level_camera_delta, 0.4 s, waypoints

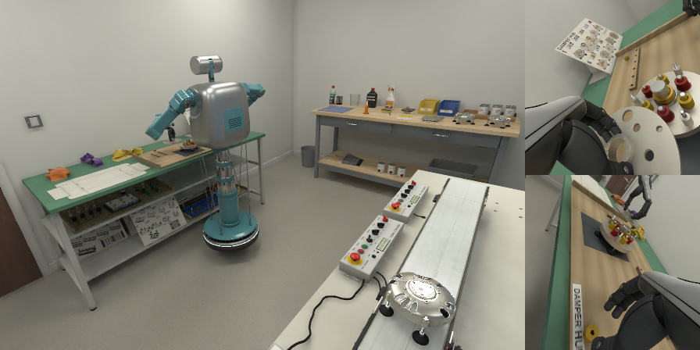R -357 669 2365, 0 100 0, -99 0 -14, 38, tips 15 20 124, 24 74 126, 6 73 125. L -770 610 2173, 0 100 0, -2 0 -100, 37, tips 15 -20 124, 24 -72 125, 7 -73 125. Base. Camera 739, -2 41 91, 100 4 0

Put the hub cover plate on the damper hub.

R500500500500500500499t500500501i500500500m501500500 L576491535500465500485t501484497i499509498m500507498
